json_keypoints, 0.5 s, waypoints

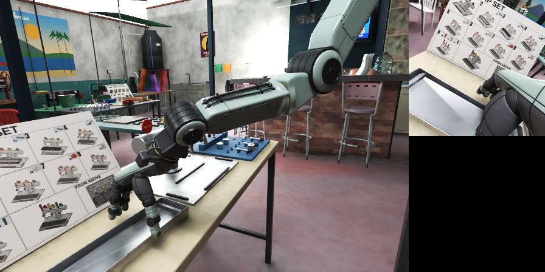R 512 517 832, 0 16 -99, 100 -1 0, 115, tips 19 -14 147, 27 121 150, 5 126 150, -16 127 145. Base. Camera 107 826 1149, 53 -81 -25, -84 -54 -4
{"arm": {"points": [511.8, 498.1, 950.7, 444.8, 517.9, 832.1, 580.0, 517.0, 832.5], "thumb": [19.2, -13.8, 146.8], "index": [26.9, 121.2, 150.3], "middle": [5.1, 126.4, 149.5], "ring": [-16.2, 127.2, 144.7]}, "base": [0.0, 0.0, 0.000]}

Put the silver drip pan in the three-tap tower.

{"arm": {"points": [510.6, 497.6, 927.6, 444.3, 517.4, 808.5, 579.5, 517.6, 810.0], "index": [27.1, 126.3, 148.2], "ring": [-16.3, 127.9, 144.6]}}
